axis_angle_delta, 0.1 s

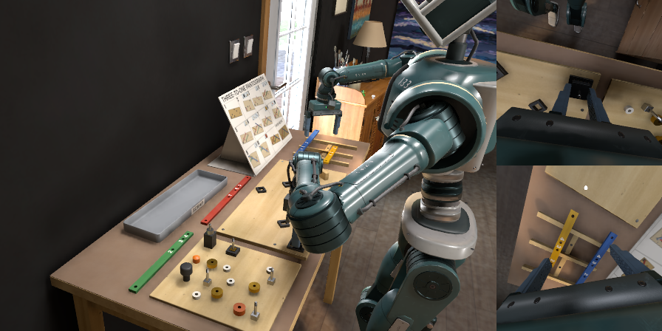R 389 -399 104, 1 0 -100, 76 65 0, 110. L 295 197 30, 0 0 -100, 1 100 0, 31. Base. Camera 102 1058 642, 33 -84 -43, -92 -39 4

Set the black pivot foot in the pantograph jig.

left position: 0.1 -0.1 -0.1; rotation: -0.08 0.31 0.95 0.4; gripper: 0.0
base: 0.0 0.0 0.0
